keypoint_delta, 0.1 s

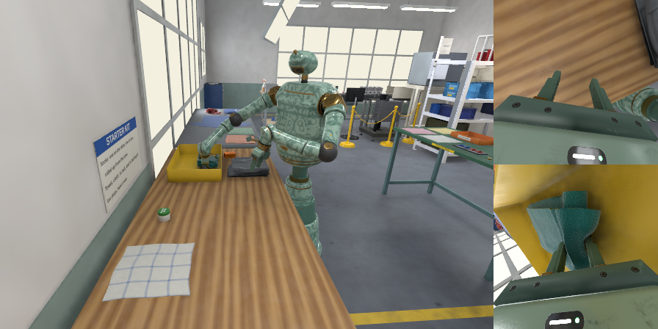R -273 678 1778, -6 73 68, 5 68 -73, 35. L 57 516 1303, -28 94 19, 55 0 83, 55. Base. Camera 1518, 1 36 93, 100 -2 0

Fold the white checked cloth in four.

R501498492499499500499499500 L500500500 B500500500
